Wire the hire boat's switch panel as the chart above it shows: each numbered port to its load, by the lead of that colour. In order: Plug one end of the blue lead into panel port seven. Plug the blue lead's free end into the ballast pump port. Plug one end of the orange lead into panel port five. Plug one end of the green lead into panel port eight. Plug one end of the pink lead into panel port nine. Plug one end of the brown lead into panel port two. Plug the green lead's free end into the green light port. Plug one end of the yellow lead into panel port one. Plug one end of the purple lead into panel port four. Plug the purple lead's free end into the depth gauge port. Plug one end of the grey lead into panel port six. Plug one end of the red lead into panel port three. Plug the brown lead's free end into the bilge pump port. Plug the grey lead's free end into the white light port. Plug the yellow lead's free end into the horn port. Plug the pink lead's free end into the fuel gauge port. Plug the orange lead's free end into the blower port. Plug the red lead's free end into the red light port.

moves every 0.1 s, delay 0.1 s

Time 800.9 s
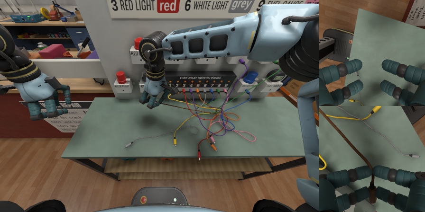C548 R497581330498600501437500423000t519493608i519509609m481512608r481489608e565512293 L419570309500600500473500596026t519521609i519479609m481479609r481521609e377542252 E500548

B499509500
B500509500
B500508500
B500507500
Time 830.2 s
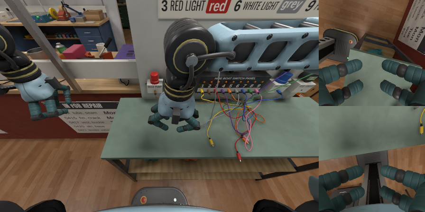C548 R511570295500600499599500486022t519481609i519519609m481519609r481481609e587516290 L419570310500600500473500596026t519521609i519479609m481479609r481521609e376542253 E500548

hold
B500497500
B500490500
B500478500
B500466500
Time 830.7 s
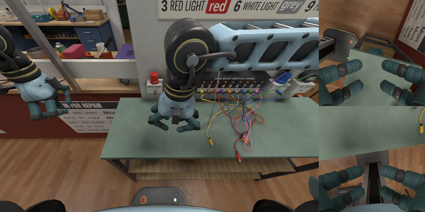C548 R511570295500600499599500486022t519481609i519519609m481519609r481481609e589516290 L419570310501600500473500596026t519521609i519479609m481479609r481521609e378542253 E500548

B500455500
B500447500
B500440500
B500435500
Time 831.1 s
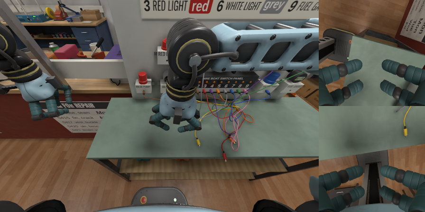C548 R512570295499600499599500486022t519481609i519519609m481519609r481481609e589517289 L420570310500600500473500596026t519521609i519479609m481479609r481521609e377542253 E500548

B500433500
B500433500
B500434500
B500438501
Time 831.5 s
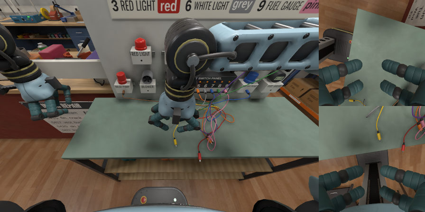C548 R511570295499600499599500486022t519481609i519519609m481519609r481481609e587516290 L419570310500600500473500596026t519521609i519479609m481479609r481521609e376542253 E500548

B500444501
B500452500
B500461500
B500473500
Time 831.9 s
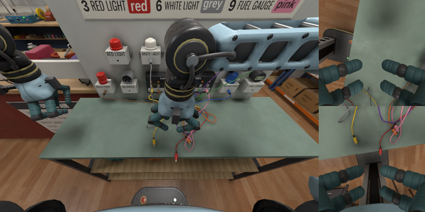C548 R511570295499600499599501486022t519481609i519519609m481519609r481481609e586516290 L419569310500600500473500596026t519521609i519479609m481479609r481521609e375542252 E500548

B500485500
hold
hold
hold
